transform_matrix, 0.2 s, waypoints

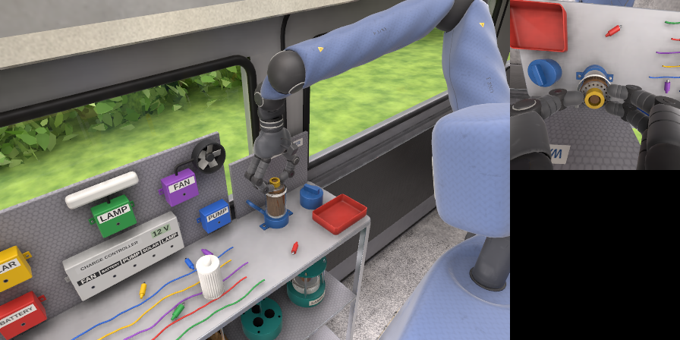R 588 -47 136, -1 0 -100, -1 100 0, 35, tips 0 -29 158, 15 27 160, -15 28 160. Camera -15 420 676, 70 -47 -54, -59 -80 -7
matrix: -1.000 -0.010 -0.006 0.588 -0.010 1.000 0.000 -0.047 0.006 0.000 -1.000 0.136; gripper: 0.035; thumb: 0.000 -0.029 0.158; index: 0.015 0.027 0.160; middle: -0.015 0.028 0.160

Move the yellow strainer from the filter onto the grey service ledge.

matrix: -1.000 -0.010 -0.006 0.590 -0.010 1.000 -0.002 -0.048 0.007 -0.002 -1.000 0.137; gripper: 0.036; index: 0.015 0.029 0.161; middle: -0.015 0.029 0.160
